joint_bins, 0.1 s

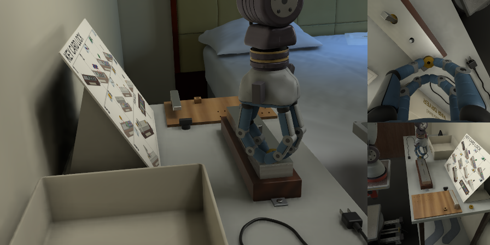R joints -19 15 131 2 35 -125, 670 132 882, -1 1 -100, -80 61 2, 16, tips 18 -16 146, 18 16 146, -18 6 141, -18 -4 141. Torso joints 341. Camera 855 799 1205, -6 -93 -36, -99 9 -5

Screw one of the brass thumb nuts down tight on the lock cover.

130 128 128 128 127 169 2 128 125 130 128 131 131 128 131 131 128 124 131 128
